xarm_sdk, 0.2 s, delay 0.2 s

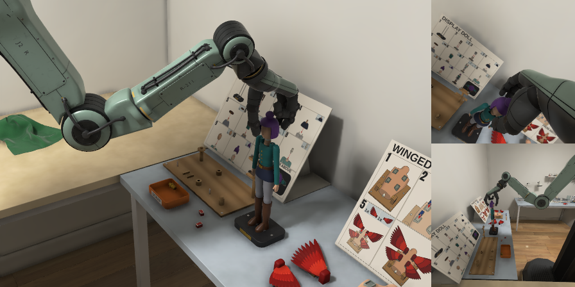R 666 -130 1051, 3 1 -100, 99 12 3, 57, tips 19 18 148, 31 94 150, 8 94 150, -13 50 76. Camera 33 -1038 1590, 42 77 -47, 89 -46 2
arm.set_servo_cartesian([665.7, -130.0, 1051.0, 178.4, -0.1, 96.7])
arm.set_gripper_position(421)
arm.move_thumb(19.3, 18.3, 148.4)
arm.move_index(31.3, 94.3, 149.6)
arm.move_middle(8.3, 94.5, 150.1)
arm.move_ring(-13.3, 49.5, 76.4)

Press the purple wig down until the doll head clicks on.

arm.set_servo_cartesian([663.9, -129.9, 1060.3, 178.4, -0.1, 96.7])
arm.set_gripper_position(426)
arm.move_thumb(19.4, 17.6, 148.4)
arm.move_index(31.3, 94.8, 149.6)
arm.move_middle(8.2, 93.7, 150.0)
arm.move_ring(-13.3, 48.6, 79.1)
